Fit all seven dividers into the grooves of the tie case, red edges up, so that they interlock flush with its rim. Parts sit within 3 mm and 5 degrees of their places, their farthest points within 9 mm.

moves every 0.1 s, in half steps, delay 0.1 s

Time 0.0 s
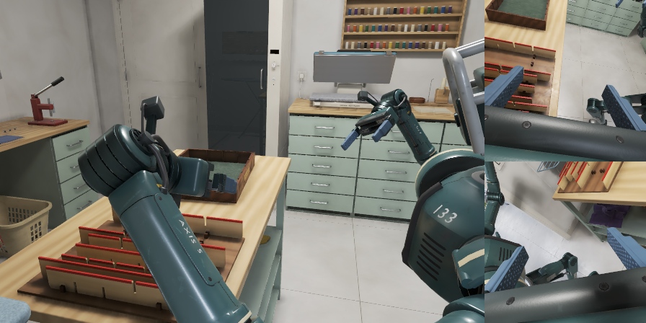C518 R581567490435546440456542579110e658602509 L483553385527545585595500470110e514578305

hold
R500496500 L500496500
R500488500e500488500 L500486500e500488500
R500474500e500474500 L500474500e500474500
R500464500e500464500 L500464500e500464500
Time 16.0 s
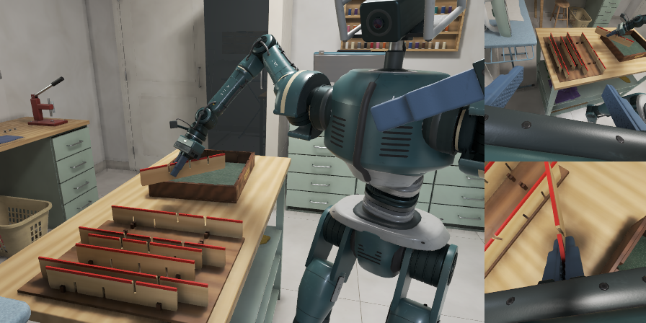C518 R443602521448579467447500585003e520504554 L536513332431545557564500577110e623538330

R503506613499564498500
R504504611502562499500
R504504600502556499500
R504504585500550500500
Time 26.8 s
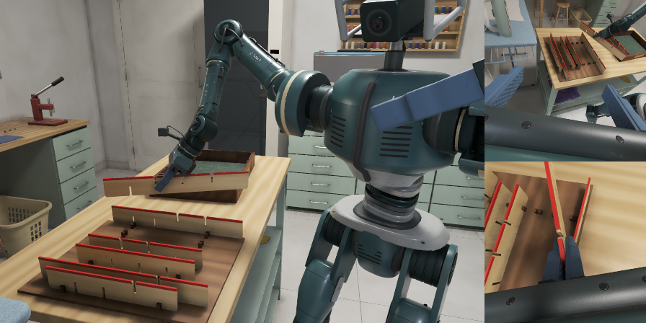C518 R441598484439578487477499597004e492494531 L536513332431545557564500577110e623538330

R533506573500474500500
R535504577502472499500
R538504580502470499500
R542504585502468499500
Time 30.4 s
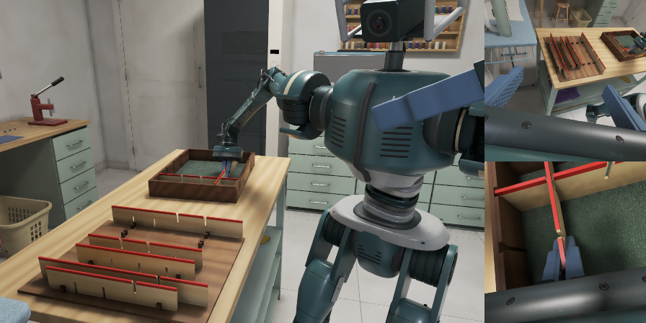C518 R483626569491580441401501517004e528531563 L536513332431545557564500577110e622538330

hold
hold
hold
R499502503500500500500
hold
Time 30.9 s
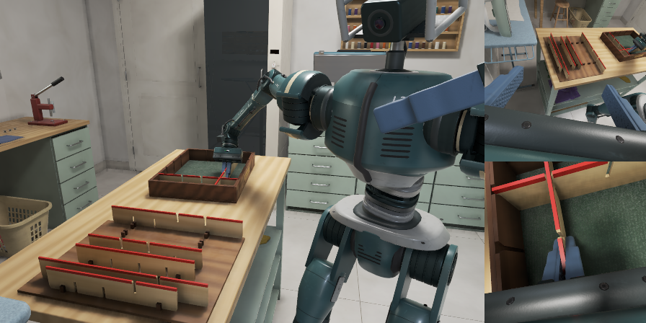C518 R483627569491579440401501517004e528533563 L537513332431545557564500577110e622538330

hold
hold
R500500500
hold
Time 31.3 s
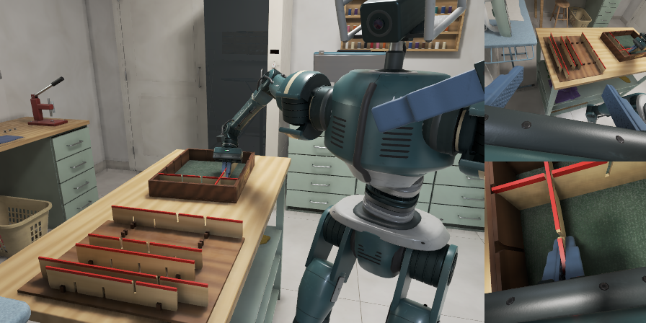C518 R483627569491579440401501517004e528532563 L536513332431545557564500577110e622538330

hold
hold
R500500500500500500510
hold
hold
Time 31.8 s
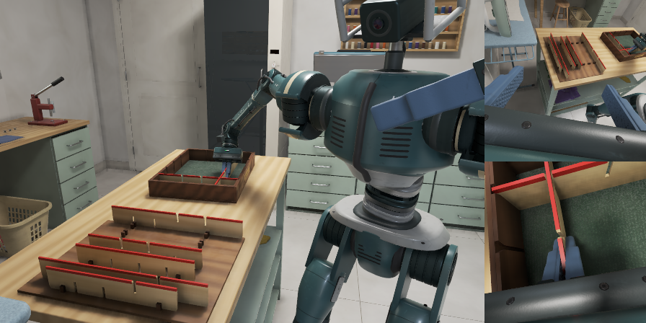C518 R483627569491579440401501517005e528532563 L536513332431545557564500577110e622538330

hold
R500500500500500500510
R500492500
R498476501
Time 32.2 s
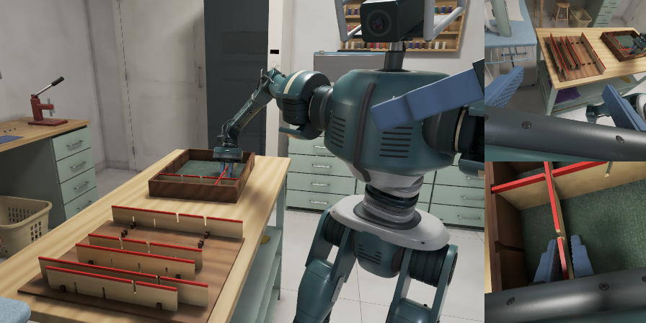C518 R483627569491579440401501517022e528532563 L536513332431545557564500577110e622538330

R497448499
R499420496500502500500
R492412477500508500500
R477418451498518501500
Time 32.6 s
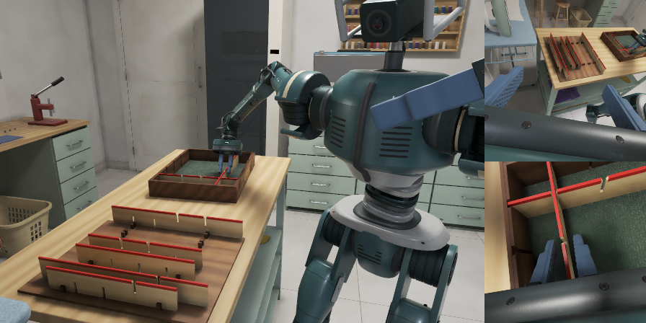C518 R483616569490580440402501518024e530524563 L536513332431545557564500577110e622538330

R462438424498528501500
R453460406498534501500e503426472
R450478397496536501500e490436472
R449490393496540499500
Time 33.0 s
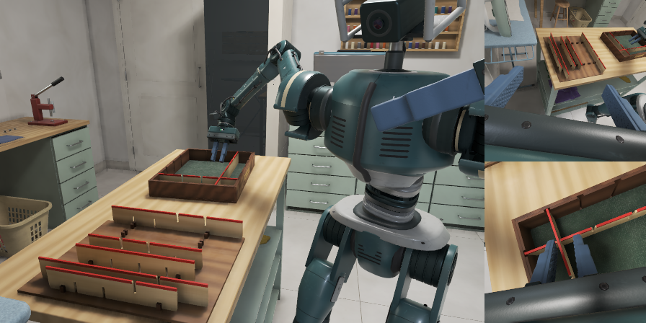C518 R476602553478579443407500536024e535507557 L536513332431545557564500577110e622538330

R451496400498538501500
R457502411498534501500
R454504408496534501500
R448506397498538501500
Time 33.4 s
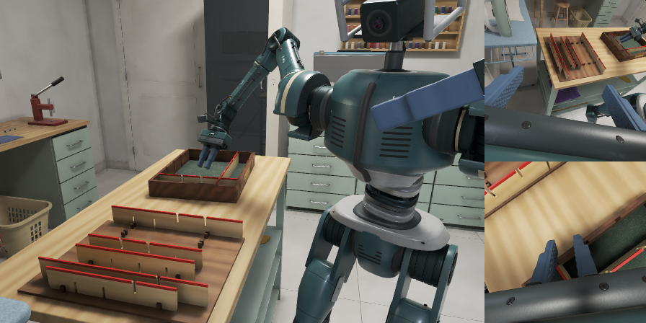C518 R466601531463579451421501561024e533499554 L536513332431545557564500577110e622538330

R446506392498542501500
R446506390499542503500
R446504392499542503500
R450504397501540502500
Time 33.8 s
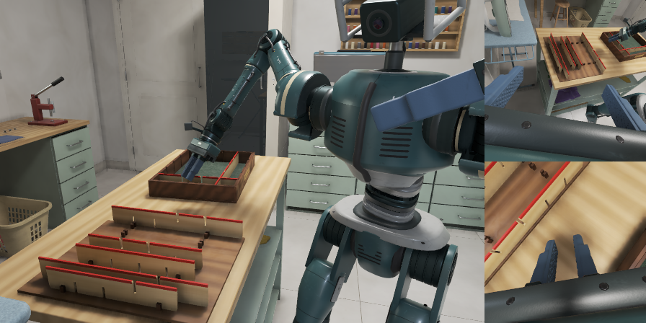C518 R454602508449578463442501582024e523501553 L536513332431545557564500577110e622538330

R451504398501540502500
R450504397499540503500e389586483
R451504400498540501500e388606470
R451504400500540500500e386620450
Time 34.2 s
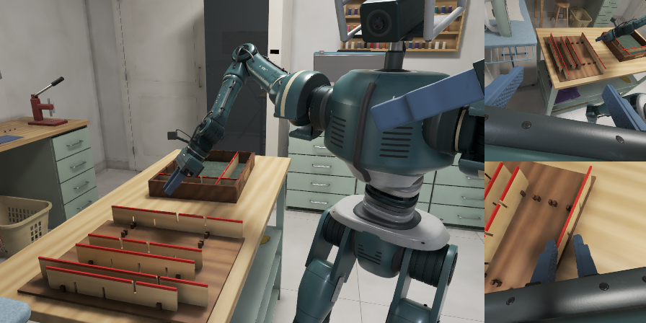C518 R445602487440577478466501594024e500514551 L536513332431545557564500577110e622538330

R452506402501540502500
R454504402501540502500
R457504405501538502500
R461504410503534501500
